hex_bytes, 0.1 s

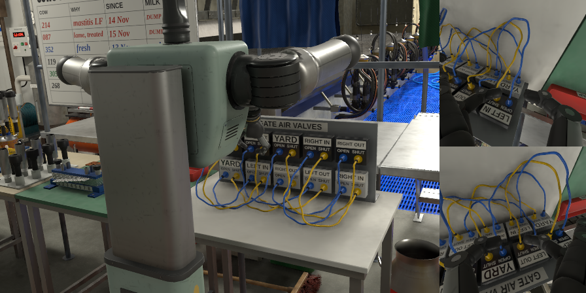R 84 446 1538, 0 88 48, -84 -26 48, 33, tips 0 -27 129, 23 102 130, 0 25 131, -23 100 131. L -108 433 1656, 41 90 13, -84 32 43, 33, tips 0 27 129, 23 -103 129, 0 -24 130, -23 -102 129. Base. Camera 668, -2 27 96, 100 6 0

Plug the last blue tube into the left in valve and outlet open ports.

80B763751800800800BC580080080080080080080080080080080080083681A791800800800BCD800800800800800800800800800800800800800800800
